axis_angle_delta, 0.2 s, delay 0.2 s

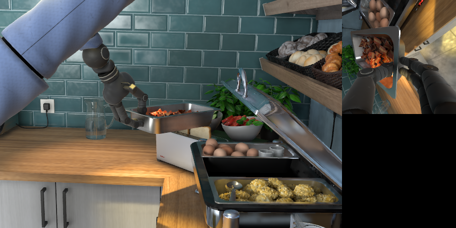R 682 12 322, 61 2 -79, -79 1 -61, 2, tips 0 -14 176, 15 11 178, -15 10 178. Camera -125 -1016 612, 66 72 -21, 74 -67 2

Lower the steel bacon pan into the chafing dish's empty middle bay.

position: -2.7 -7.0 -0.1; rotation: -0.02 -0.02 -1.00 17.8; gripper: 0.0; thumb: 0.0 2.4 -1.2; index: 0.0 -1.9 -0.9; middle: 0.0 -1.9 -0.9
